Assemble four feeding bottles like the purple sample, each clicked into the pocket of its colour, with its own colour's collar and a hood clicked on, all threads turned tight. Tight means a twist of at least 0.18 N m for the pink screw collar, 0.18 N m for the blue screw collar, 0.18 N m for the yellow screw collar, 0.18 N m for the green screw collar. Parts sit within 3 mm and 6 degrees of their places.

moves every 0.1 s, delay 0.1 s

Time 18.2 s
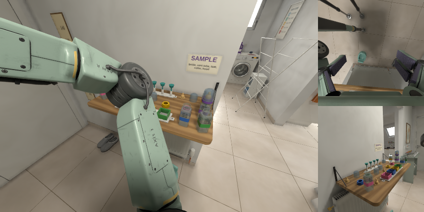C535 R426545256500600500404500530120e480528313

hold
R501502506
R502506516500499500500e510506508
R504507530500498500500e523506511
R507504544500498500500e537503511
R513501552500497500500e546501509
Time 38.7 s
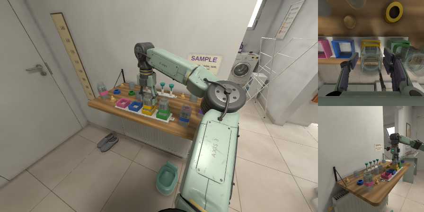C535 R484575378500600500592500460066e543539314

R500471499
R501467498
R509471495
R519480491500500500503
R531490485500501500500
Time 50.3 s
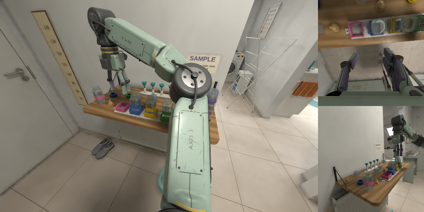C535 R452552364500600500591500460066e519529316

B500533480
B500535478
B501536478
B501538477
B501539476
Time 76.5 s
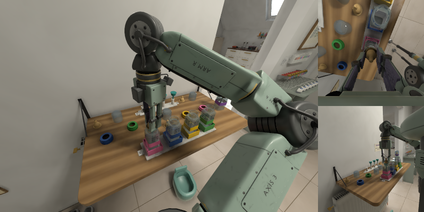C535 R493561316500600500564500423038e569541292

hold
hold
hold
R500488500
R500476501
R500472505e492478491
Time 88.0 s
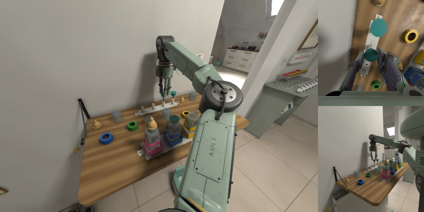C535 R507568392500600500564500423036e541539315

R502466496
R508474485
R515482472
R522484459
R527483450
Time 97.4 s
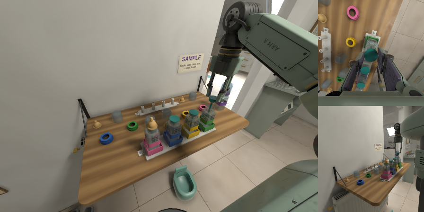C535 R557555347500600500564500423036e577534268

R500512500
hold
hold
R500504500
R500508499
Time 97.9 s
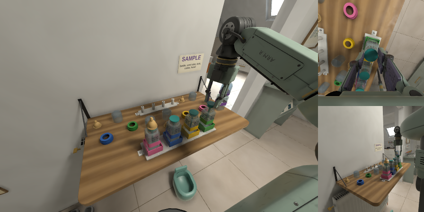C535 R557559347500600501564501423036e579535267

R500508499499500500500
R500506500
R500504500
R500503500500500500516
hold
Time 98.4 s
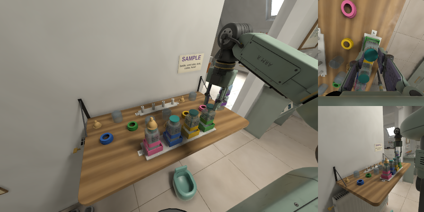C535 R557562347500600500564500423036e579537267

hold
hold
hold
hold
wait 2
R501492501500498500500
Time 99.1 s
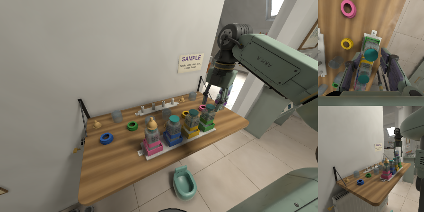C535 R557563347500600500564500423052e579537267

R502485502500495500500
R505490506500488500500
R509500512500478500504
R511510518500469500500
R510516523500463500510
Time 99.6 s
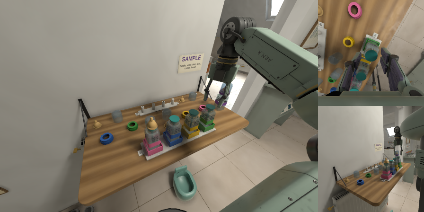C535 R560560351500600500581500442055e579539273

R508518526501461500500
R505519527501460500509e497513521
R505520526500460499500e495511520
R506520526501459499509e495511520
R506520527501458500500e493504517
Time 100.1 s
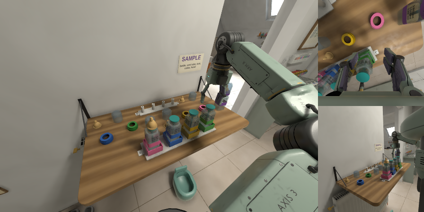C535 R564570365500600499599500512069e577546285

R506519527501459500507e492505517
R506518526501460499500e492509520
R506520526501459499500
R506518525501461500500
R506514522500466500500
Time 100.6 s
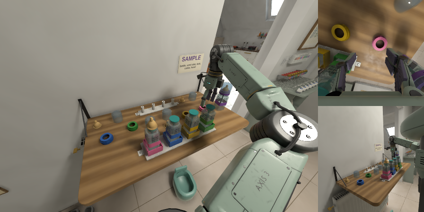C535 R568581379500600500563500578078e572551295

R504513515500476500500
R502512509501486499500
R502508504501493499500
hold
hold
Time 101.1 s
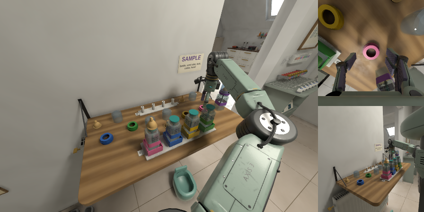C535 R569586385500600500534500594078e570554299

hold
R500508499500501500495
R500517499500501500492
R501519500
R500515500
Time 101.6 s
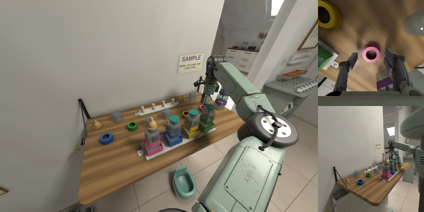C535 R570592385500600500535500594070e572557298

R499510500
R500505500
hold
R500500500500500500481
hold
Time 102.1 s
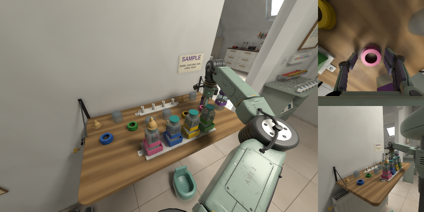C535 R569595385500600500535500594069e573558298

hold
hold
hold
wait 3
R498491498500498500500
R495481496500495500500
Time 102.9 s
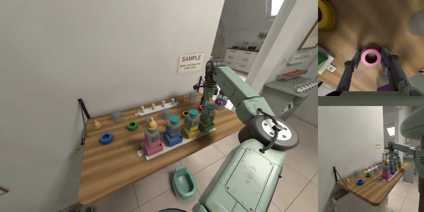C535 R569595385500600500535500594053e572558298

R487478490500488500500e499482492
R478481483500479500500e504483485
R471481477500472500500e507487483
R467480474500468501500
R466480474499467501500
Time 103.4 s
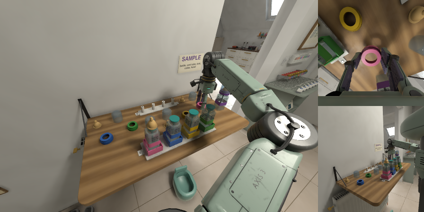C535 R558583376501600501500499600053e575550291

R466479474499467500500
R466478474499468500500
R466477474500468501500
R466478475499468501500e497483491
R466479475499468500500e495481492
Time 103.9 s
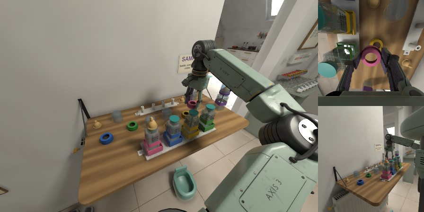C535 R540571362500600501442499581053e575544286

R466479474499467500500e496490497
R467480473499467501500
R468481472499468501500
R468481470499468500500e496494501
R468480468500467500500e494487497
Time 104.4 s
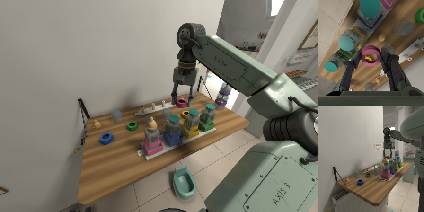C535 R521560347500600501405500532053e573540286

R469479468499468501500e493484495
R470479468499468501500e491482495
R470480467499468500500e491483496
R469484467499468500500e491487499
R469489467499468501500e492492503
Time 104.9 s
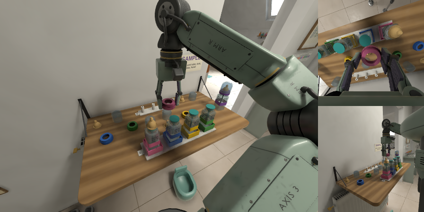C535 R505550330501600500404501472053e568531283

R473496470499471501500e494498507
R478502476500476500500
R485512485500484500500e499512515
R493521493499492501500
R498525498
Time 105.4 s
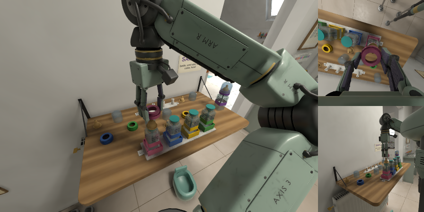C535 R493551317501600501425501434053e567534289

R500522500
R500512500
R500503500500500500500
hold
hold
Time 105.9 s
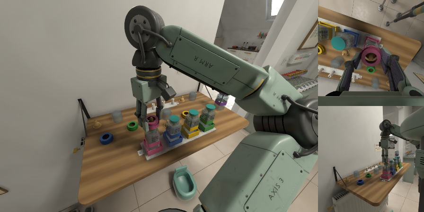C535 R493559317500600500426500433053e569538289

R500500500
R500501500
R500503500
R500505500
R500506500
R500506500
R500505500
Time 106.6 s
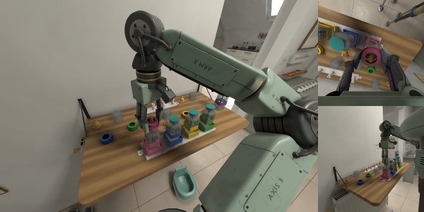C535 R493561317500600500426500433053e570539290

R500505500
R500506500
R500505500
R500502500
hold
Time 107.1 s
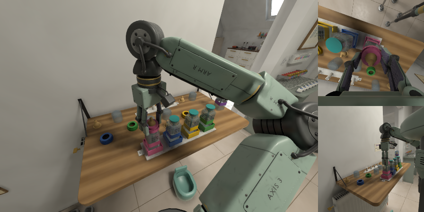C535 R493564317500600500426500433053e570540290

hold
R500501500500507500494
R500501500500525500500
R500501500500540500500
R500501500500545500500
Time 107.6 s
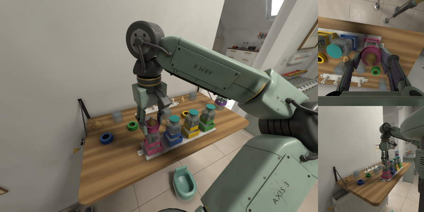C535 R493564317500600500408500461053e570535284

R500501500500546500500
R500502500500546500500
R500501500500546500500
R500501500500546500500
R500501500500546501500
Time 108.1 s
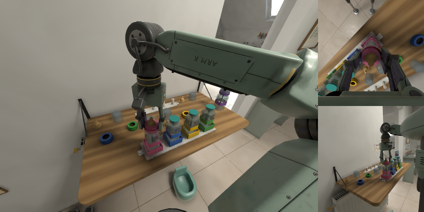C535 R493564317500600500411500546053e569525273

R500501500501545500500
R499501500501545500500
R500501500500545500500
R500501500500546500500
R500501500500546500500
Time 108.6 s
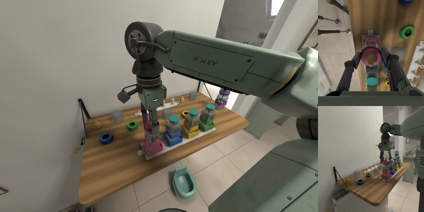C535 R492564317500600500478500598053e568524273

R500501500500545500500
R500501500500545500500
R500502500500545500500
R500501500500546500500
R500501500500546500500
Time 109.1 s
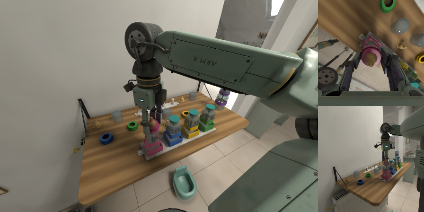C535 R492564317500600500559500580053e568525273

R500501500500546500500
R500502500500545500500
R500502500500546500500
R500501500500546500500
R500501500500546500500
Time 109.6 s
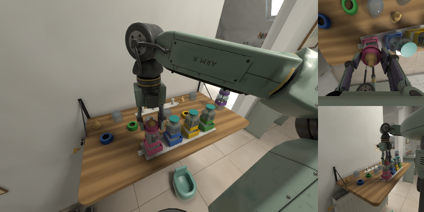C535 R492564317500600500600500506053e568525273

R500501500500545500500
R500501500500546500500
R500501500500545500500
R500501500500546500500
R500501500500546500500
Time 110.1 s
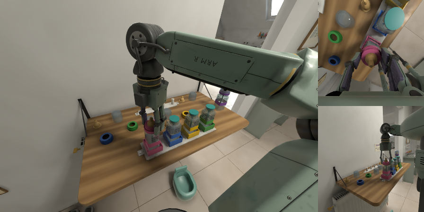C535 R493564317500600500569500427053e569525273

R500502500500545500500
R500502500500545500500
R500501500500541500500
R500501500500524500500
hold
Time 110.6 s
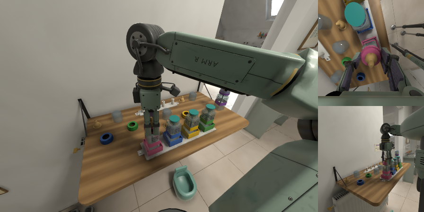C535 R493564317500600500503500400053e569525272

hold
R499501501500500500513e502506508
Re502506508
hold
hold
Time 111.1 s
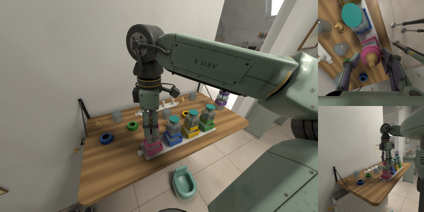C535 R492565317500600500502500400066e569526274

R501500499500499500500
R501500500500486500500
R500500500500465500500
R499500500500453500500
R500500500500449500500e501533535
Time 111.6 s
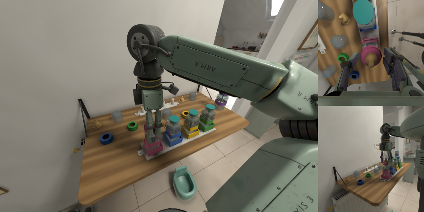C535 R492565317499600500545500411066e571534282

R500500500500449500500
R500501501500450500500e498516517
R500500500500449500500e499503505
R500500499501448500500e500501502
R500500500501449500500e500500500
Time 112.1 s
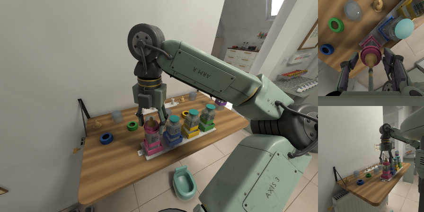C535 R493565317499600500599501487066e570542291

R500500501500449500500e500498498
R500500500500449500500e499500500
R500500499500448500500e500500500
R500500500500449500500e500499499
R500500500500449500500e501497497
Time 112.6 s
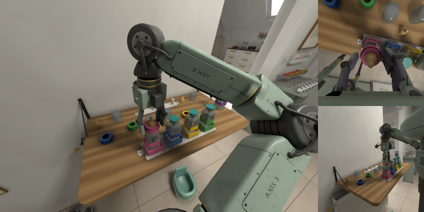C535 R493565317500600500567500575066e570542291

R500500500500449500500e500502502
R500500500500449500500e500503503
R500500500500448501500e500500499
R500500500500448501500e501500499
R500500500501448500500e500501501
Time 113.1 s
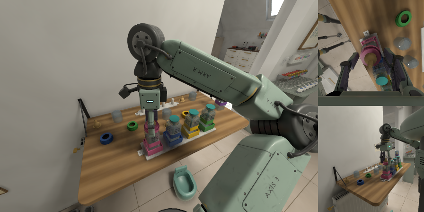C535 R493565317499600499476500597066e570542291

R500500500501448500500e500500500
R500500500500449500500e500498498
R500500500500448500500e500497497
R500500500500449500500e500500501
R500500500500449500500e500501501
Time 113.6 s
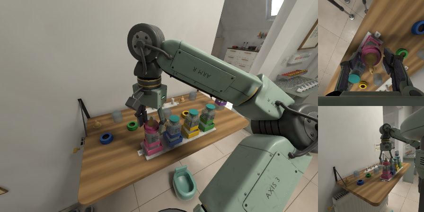C535 R493565317499600500406500534066e570542291

R500500500500450500500e500499499
R500500500500448500500e500502502
R500500500501448500500e500502502
R500501500501448500500e500502502
R500500500500463500500e499505505
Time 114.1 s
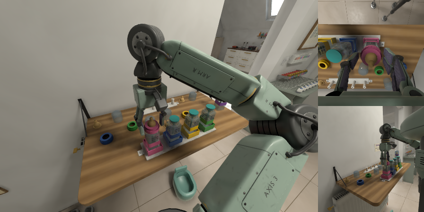C535 R493565317500600500418500442066e570543292

R500500500500482500500
hold
R500500500
R500500500500501500493
R500500500
hold
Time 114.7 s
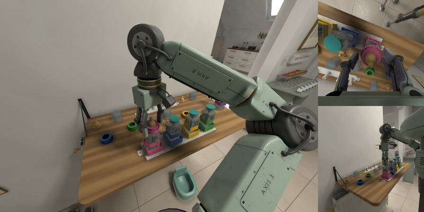C535 R493565317500600500428500430064e570544293

R500500499
R500500499500500500488
R500500500
hold
hold
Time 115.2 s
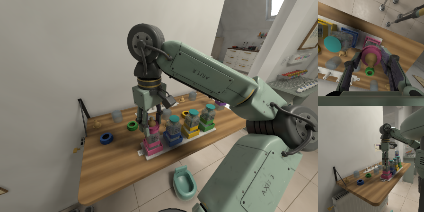C535 R493565317500600500428500430053e570544293

hold
hold
R500500500499504500500
R500501500499522500500
R500501500500539500500
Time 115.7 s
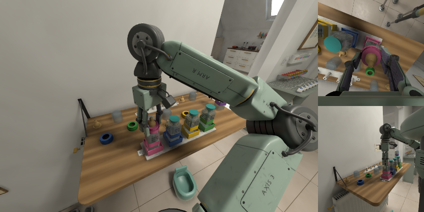C535 R493565317500600500424500435053e570542291

R500501500500545500500
R500502500500546500500
R500501500500546500500
R500501500500546500500
R500502500500546500500
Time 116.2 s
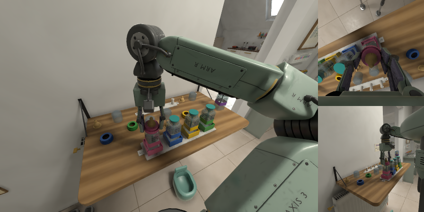C535 R493565317500600500401500516053e570528276

R500502500500547500500
R500501500499548500500
R500501500499547500500
R500502500499546500500
R500501500499547500500
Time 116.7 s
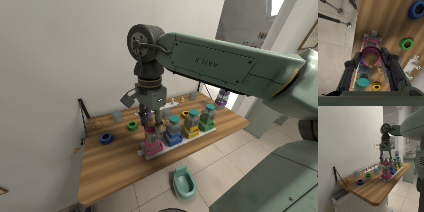C535 R493565317499600500450500587053e569525272

R500501500499546500500
R500501500500547500500
R500501500500546500500
R500502500500546500500
R500501500500547500500
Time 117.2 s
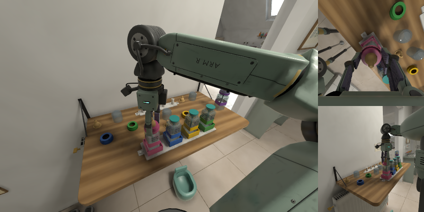C535 R493565317499600501536500593053e569524271

R500501500500546500500
R500501500500547500500
R500501500500547500500
R500501500500547500500
R500501500500546500500
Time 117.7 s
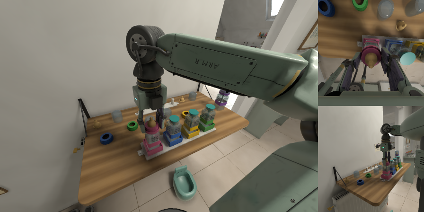C535 R492565317500600502595500531053e569525272

R500501500500547500500
R500501500500547500500
R500501500500547500500
R501501501500541500500
R500501500499534501500
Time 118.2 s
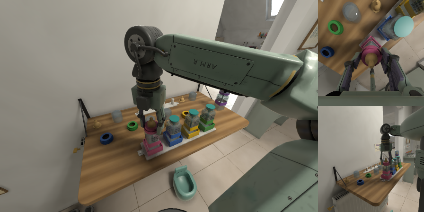C535 R493565317501600502586500449053e569525273

R499501498499530501500
R499501499499530500500
R500501501500530500500
R501501502500530500504
R502501501500520500500
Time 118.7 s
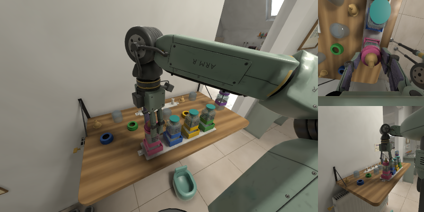C535 R493566317501600500547500412053e569525273

R501501501500508500500
hold
R499501500500501500504
hold
hold
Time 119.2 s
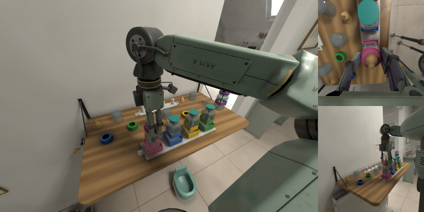C535 R493566317501600500536499407052e568525273

R500501500500501500500e503508508
R500501500500501500500e504511512
R499501501500501500500e502506507
hold
hold
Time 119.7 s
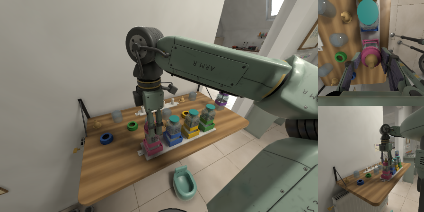C535 R493566317501600500535499406052e569528277

R500500500500500500500
hold
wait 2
R500500500500500500519
hold
hold
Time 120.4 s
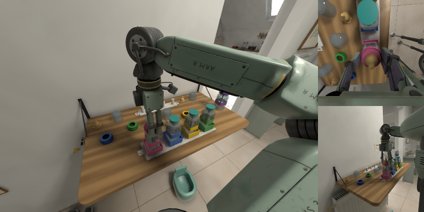C535 R493566317501600500535499406060e569528276

hold
hold
hold
R500496500e500501503
R499487500e499504509
R500478501e497504512
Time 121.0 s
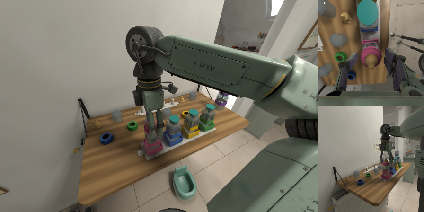C535 R493564317501600500535499406072e569529278

R500472501e494498508
R502474504500496500500
R506487510500488500500
R509500518500480501496
R510509525500472501500
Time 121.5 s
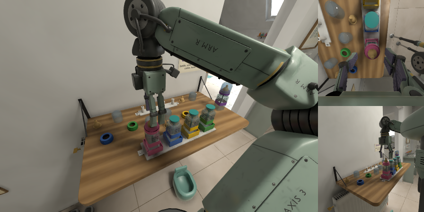C535 R495554320501600500546500411072e568531284

R508513531500467500490
R504516535500466500500
R503520535501465500493e496522523
R507524532501465500500e501512508
R512526526501466500494e506503495
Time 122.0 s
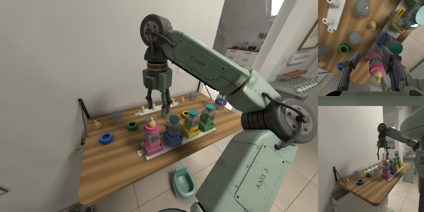C535 R498562337500600500589500455056e567543296

R518530521501466500500e511505490
R521530517501468500500e513506487
R520528514501470500500e512511491
R517523511501475500500e509507492
R511519508501484500500e506501492
